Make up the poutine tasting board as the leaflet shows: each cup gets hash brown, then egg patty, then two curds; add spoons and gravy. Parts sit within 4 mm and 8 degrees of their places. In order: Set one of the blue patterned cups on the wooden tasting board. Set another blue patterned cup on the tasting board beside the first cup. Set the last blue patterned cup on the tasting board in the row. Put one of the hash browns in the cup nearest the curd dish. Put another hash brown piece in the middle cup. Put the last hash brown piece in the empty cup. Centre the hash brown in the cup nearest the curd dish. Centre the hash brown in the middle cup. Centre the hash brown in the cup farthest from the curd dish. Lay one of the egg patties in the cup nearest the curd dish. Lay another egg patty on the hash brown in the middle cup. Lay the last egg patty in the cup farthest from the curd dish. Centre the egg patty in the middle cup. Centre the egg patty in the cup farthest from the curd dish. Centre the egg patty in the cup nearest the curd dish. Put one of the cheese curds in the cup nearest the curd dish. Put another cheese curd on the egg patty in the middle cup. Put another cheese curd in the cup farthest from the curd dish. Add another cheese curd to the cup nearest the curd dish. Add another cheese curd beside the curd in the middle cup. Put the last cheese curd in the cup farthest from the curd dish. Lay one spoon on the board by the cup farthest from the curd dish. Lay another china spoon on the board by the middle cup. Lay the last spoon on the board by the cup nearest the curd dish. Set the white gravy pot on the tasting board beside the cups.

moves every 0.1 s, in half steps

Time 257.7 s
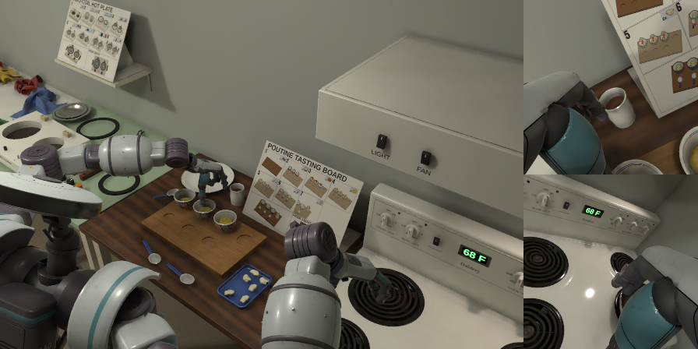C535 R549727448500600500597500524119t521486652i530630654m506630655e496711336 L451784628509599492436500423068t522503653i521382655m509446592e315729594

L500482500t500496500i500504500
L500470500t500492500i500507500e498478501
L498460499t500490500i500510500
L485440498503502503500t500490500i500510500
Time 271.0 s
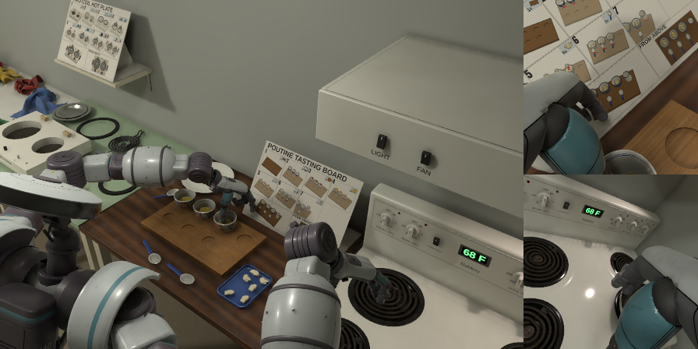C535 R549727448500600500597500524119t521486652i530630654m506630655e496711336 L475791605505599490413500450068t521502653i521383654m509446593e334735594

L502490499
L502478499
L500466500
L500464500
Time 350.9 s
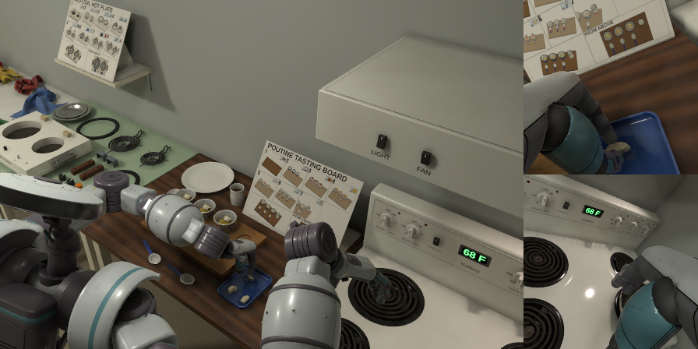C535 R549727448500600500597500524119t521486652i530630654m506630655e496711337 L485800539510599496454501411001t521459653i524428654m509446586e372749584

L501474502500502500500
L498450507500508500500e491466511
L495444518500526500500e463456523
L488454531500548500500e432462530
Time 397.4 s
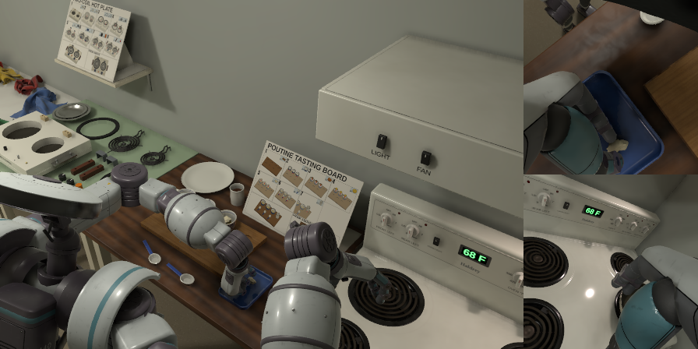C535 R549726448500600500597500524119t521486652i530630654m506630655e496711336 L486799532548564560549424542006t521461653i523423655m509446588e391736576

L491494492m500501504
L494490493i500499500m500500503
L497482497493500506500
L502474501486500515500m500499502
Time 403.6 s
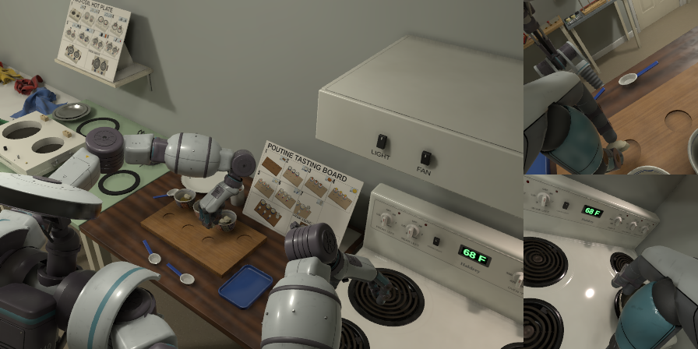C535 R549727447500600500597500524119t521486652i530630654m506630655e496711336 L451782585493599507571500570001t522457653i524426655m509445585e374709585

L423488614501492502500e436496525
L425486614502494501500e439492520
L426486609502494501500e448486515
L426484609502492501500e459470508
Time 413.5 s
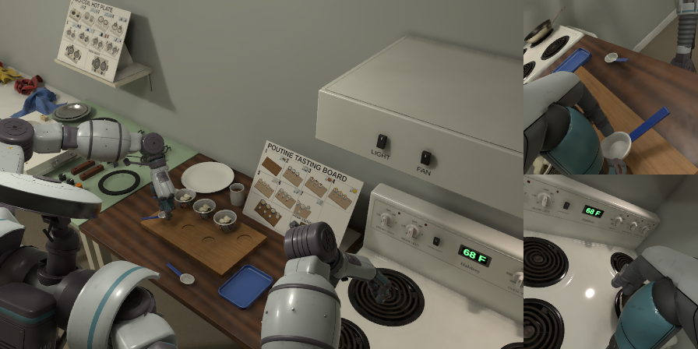C535 R549726448500600500597500524119t521486652i530630654m506630655e496711336 L408789608499600499441500581019t521470653i523415655m509445579e300703590

L505502544502456499500e465518494
L502504529502472499500
L502498514503486497500
hold
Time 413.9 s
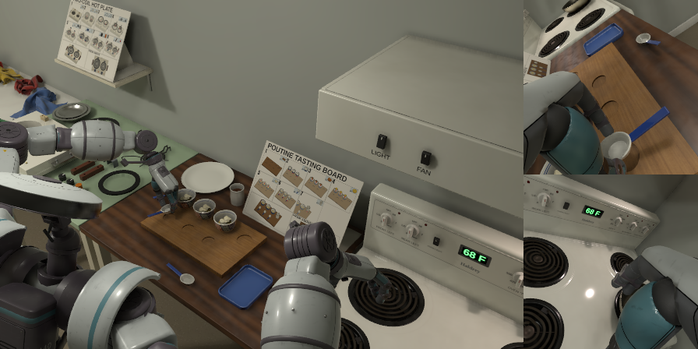C535 R549726448500600500597500524119t521486652i530630654m506630655e496711337 L409789615499600499424500565019t521470653i522415655m509445579e296706590

hold
L502500499500500500500
L500504500
L500514500500498500500
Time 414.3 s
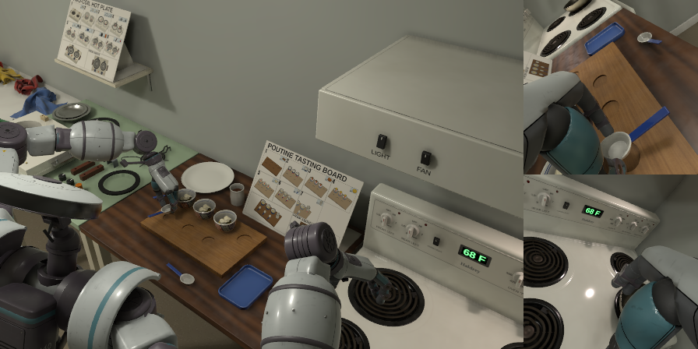C535 R549727448500600500597500524119t521486652i530630654m506630655e496711337 L409789614500600500423500564019t521470653i522415655m509445579e295706589

L502526499
L502530499500496500500
L500528500
L500520500e502504501
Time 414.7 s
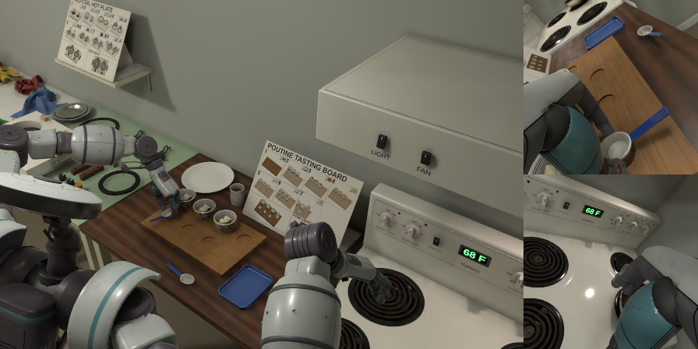C535 R549727448500600500597500524119t521486652i530630654m506630655e496711337 L409795614500600500422500562019t521470653i522415655m509445579e295709590

L500516500e504498501
Le500502500
L500502500
hold
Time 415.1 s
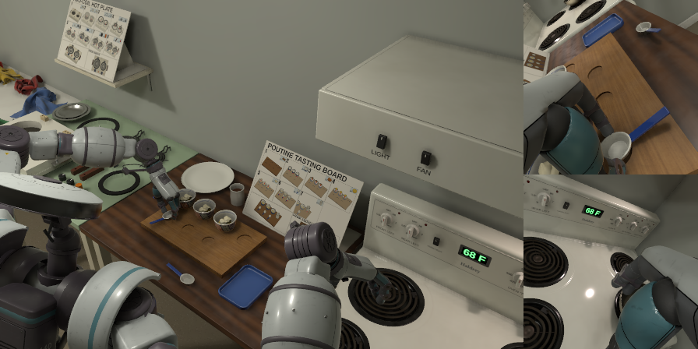C535 R549727448500600500597500524119t521486652i530630654m506630655e496711337 L409797614500600500422500562019t521470653i523415654m509445579e296709590

hold
Lt501494499i500505499m500499499
L501500502502500499500t500498500i500502500m500499500
L501498502t500501500i500499500m500501500
L500492500m500501501
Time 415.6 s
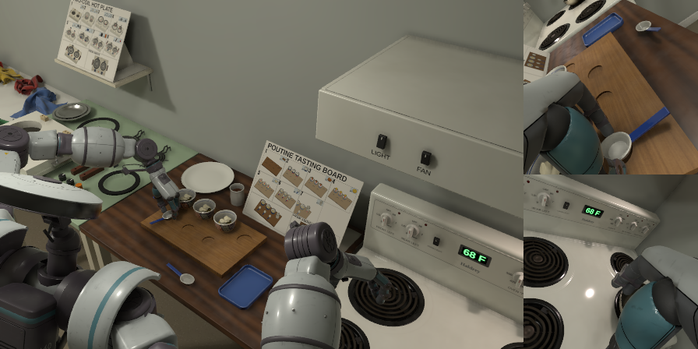C535 R549727448500600500597500524119t521486652i530630654m506630655e496711337 L409797615500600501422500562021t521471653i522413655m509445579e296709590

L499474498t500501500i500499500
L502456493500502500500t500501500i500499500e497480497
L510450476500514500500t500504500i499497500m500500503e503474497
L515458452500528500500i499497500m500500507e517478501
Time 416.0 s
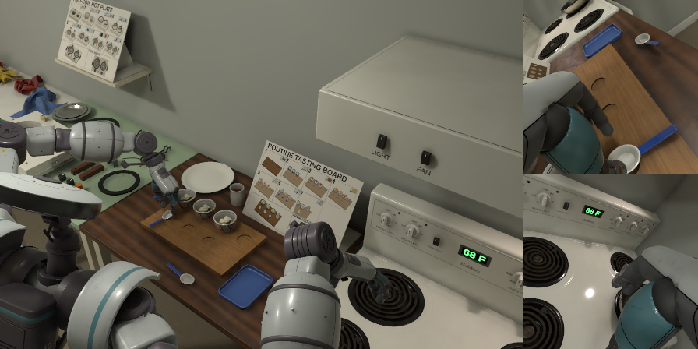C535 R549726448500600500597500524119t521486652i530630654m506630655e496711337 L410788611501600501426500568024t521473653i522412655m509445581e295705589

L526478426498542501500i500497500m500500507e533492507
L535492405498554501500m500500508e553494512
L540508393499560502500i500499500m500500507e567500514
L539510391501562502500e575502514
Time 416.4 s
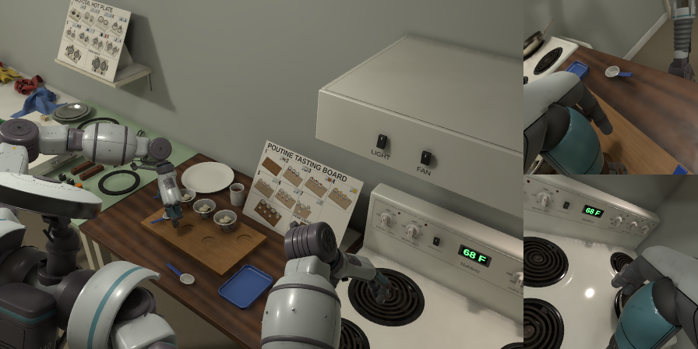C535 R549727448500600500597500524119t521486652i530630654m506630655e496711337 L417787591500600501458499591026t521475653i522409655m509446591e305704591

L539510391498562501500e581502512
L538508389498562501500e588502510
L536512387499562502500e596508508
L537508391500562500500e599502503
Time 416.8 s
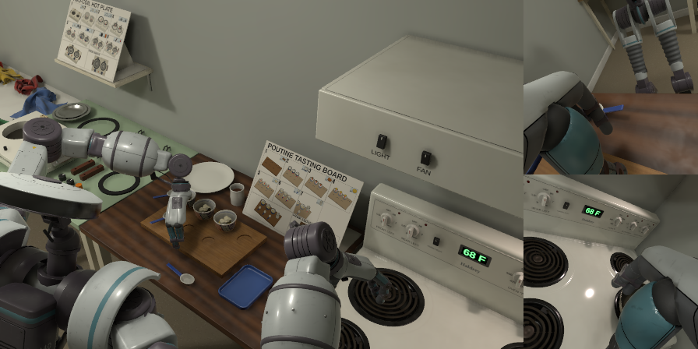C535 R549726448500600500597500524119t521486652i530630654m506630655e497711337 L424789570500600501498499600027t521475653i522409655m509446592e323704594

L539510391500562500500e608502498
L537510391498562501500e610504493
L535508398499558502500e605502488
L530506410500550500500e596502485
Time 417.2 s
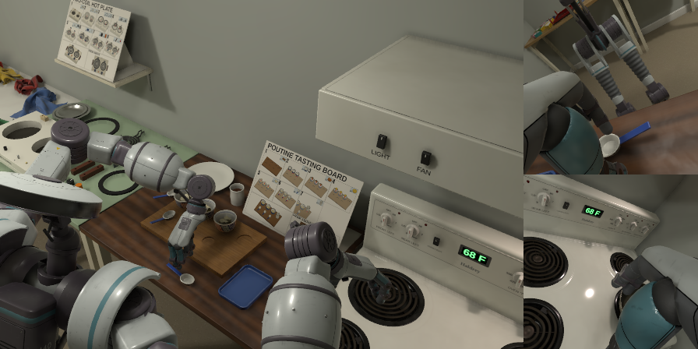C535 R549726448500600500597500524119t521486652i530630654m506630655e496711336 L433791545500600500546499589027t521475653i522409655m509446592e345705592

L522508433500536500500e571506488
L515504458500524500500e549506490
L506500479500512500500e525498493
hold
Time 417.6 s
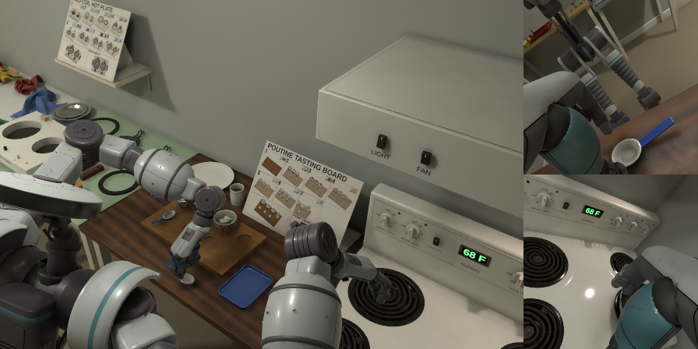C535 R549726448500600500597500524119t521486652i530630654m506630655e496711336 L436791537500600501560499580027t521475653i522409655m509446592e357705590

hold
hold
L498516501498500501500t501501500i500499500
L498532499t501503500i500498500
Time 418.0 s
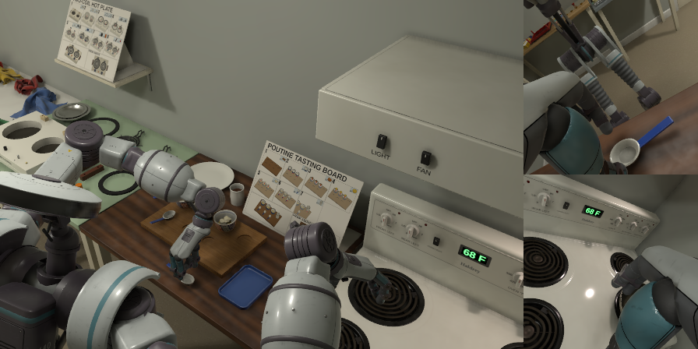C535 R549726448500600500597500524119t521486652i530630654m506630655e496710336 L436793537500600500560500580027t521475653i522409655m509446592e357706590

L496538499
L498532501500502500500t500502500e506514500
L498528501e504512501
L499522498e502512501
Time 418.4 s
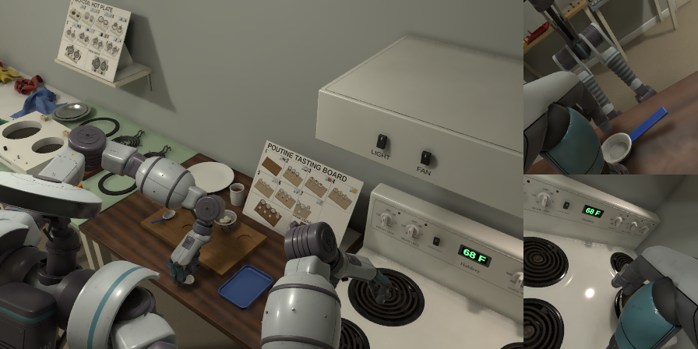C535 R549727448500600500597500524119t521486652i530630654m506630655e496711336 L435801537500600500560500580030t521477653i522407655m509446592e358710590

Le502504499
L500502500
hold
hold
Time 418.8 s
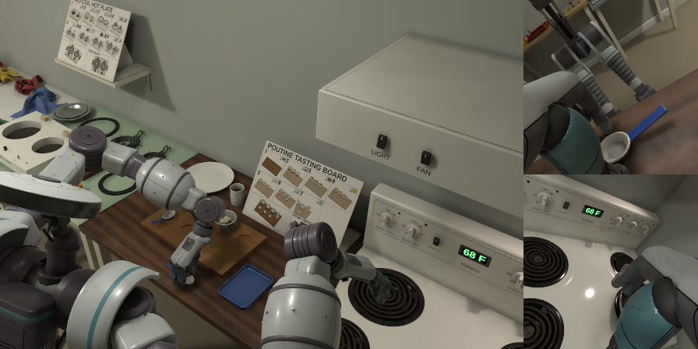C535 R549727448500600500597500524119t521486652i530630654m506630655e496711336 L435802537500600500560500580030t521477653i522407655m509446592e358711590

Lt500497500i500502500
Lt500494500i500505500
hold
Lt500495500i501505500
Lt500496500i501505500
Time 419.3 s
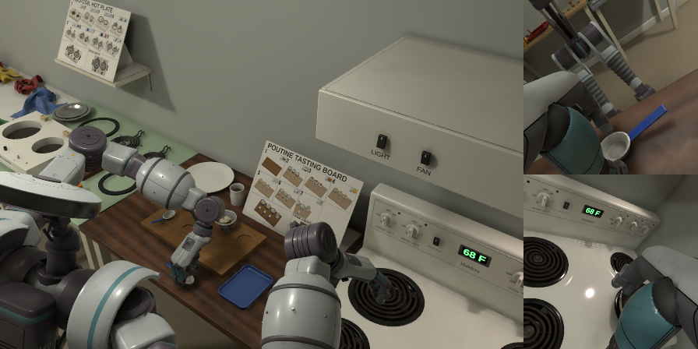C535 R549727448500600500597500524119t521486652i530630654m506630655e496711336 L435802537500600500560500580022t522472653i522412655m509446592e358711590

Lt500496500i501505500
Lt500499500i500502500
Lt500495499i500505499m500500498
Lt500494498i500506498m500501496
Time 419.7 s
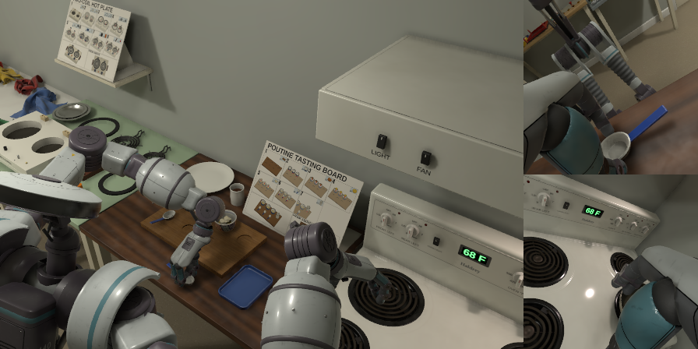C535 R549727448500600500597500524119t521486652i530630654m506630655e496711336 L435802537500600500560500580020t522470653i523414655m509445591e358711590

hold
Lt500492499i501508499m500500496
L500498500m500500496
L500494500m500500496
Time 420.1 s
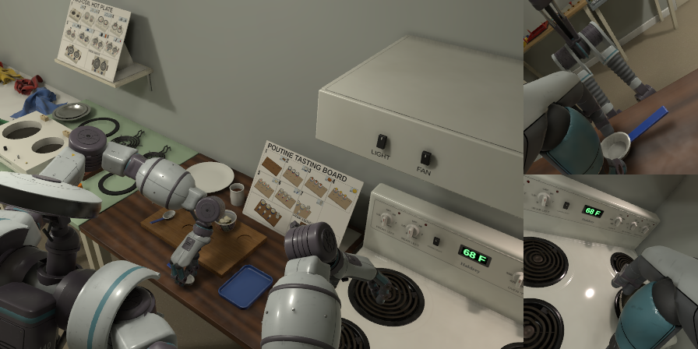C535 R549727448500600500597500524119t521486652i530630654m506630655e496711336 L435801537500600500560500580019t521470653i522415655m509446586e358711590

L500488500
L501482502t501492498m500500496
L499468504500496500500
L499456511498492501500e482478503
